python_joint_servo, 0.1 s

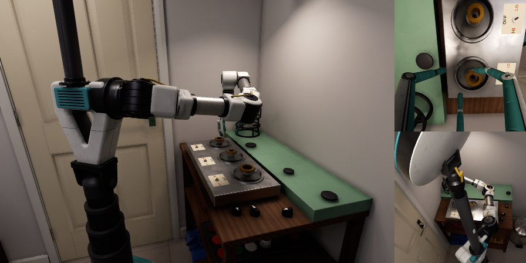R joints 73 54 -56 76 -106 104 105, 600 -367 936, 0 1 -100, -2 100 1, 82, tips 0 -48 200, 41 23 199, -41 23 199. Torso joints 330. Base. Camera -545 -603 1335, 89 32 -32, 33 -94 -3
arm.servo_j([1.281, 0.942, -0.979, 1.328, -1.847, 1.816, 1.839])
arm.gripper.move(0.082)
arm.move_thumb(0.000, -0.048, 0.200)
arm.move_index(0.041, 0.023, 0.199)
arm.move_middle(-0.041, 0.023, 0.199)
torso.move(0.330)
base.move(0.000, 0.000, 0.000)

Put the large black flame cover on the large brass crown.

arm.servo_j([1.310, 0.961, -0.979, 1.172, -1.873, 1.798, 1.670])
arm.gripper.move(0.084)
arm.move_thumb(0.000, -0.049, 0.200)
arm.move_index(0.042, 0.024, 0.199)
arm.move_middle(-0.042, 0.024, 0.199)
